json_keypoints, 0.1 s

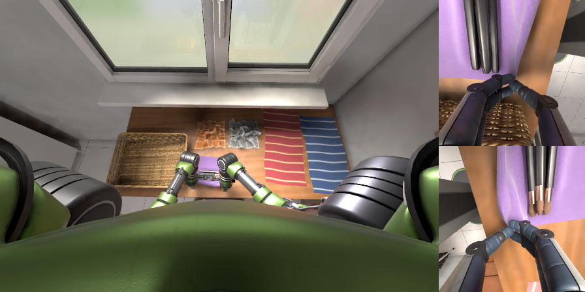R 227 -35 62, 1 0 -100, 100 -6 1, 0, tips 0 -6 146, 12 3 147, -12 4 147. L 242 145 47, 1 0 -100, -100 6 -1, 0, tips 0 5 145, 12 -5 146, -12 -4 146. Base. Head 0 69. Camera 87 0 1027, 36 0 -93, 0 -100 0
{"right": {"points": [225.3, -34.5, 182.1, 216.9, -34.1, 62.0, 236.8, -35.3, 62.2], "thumb": [0.0, -6.3, 146.1], "index": [11.5, 3.4, 147.0], "middle": [-11.5, 4.3, 146.7]}, "left": {"points": [240.5, 145.0, 166.7, 231.8, 146.0, 46.6, 251.7, 144.8, 46.8], "thumb": [0.0, 5.2, 145.2], "index": [11.5, -5.2, 146.1], "middle": [-11.5, -4.2, 145.8]}, "base": [0.0, 0.0, 0.000], "head": [-0.001, 1.200]}

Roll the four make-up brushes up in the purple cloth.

{"right": {"points": [242.2, -34.5, 190.8, 234.6, -34.0, 70.6, 254.6, -35.1, 71.0], "thumb": [0.0, 17.7, 132.6], "index": [11.5, -14.2, 137.6], "middle": [-11.5, -12.4, 138.1]}, "left": {"points": [250.8, 145.1, 173.3, 242.5, 146.1, 53.2, 262.4, 145.0, 53.5], "thumb": [0.0, -16.2, 133.2], "index": [11.5, 10.5, 138.8], "middle": [-11.5, 11.1, 138.7]}, "base": [0.1, 0.0, 0.000]}
